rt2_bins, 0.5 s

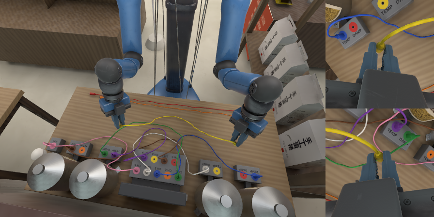R 607 -175 983, 39 1 -92, 67 -69 28, 12. L 613 277 983, 38 -1 -93, -68 -68 -27, 13. Base. Camera 817 39 1541, -47 -8 -88, -14 99 -2

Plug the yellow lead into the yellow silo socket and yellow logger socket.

0 172 202 129 182 117 97 255 178 109 122 74 117 158 254 128 128 128
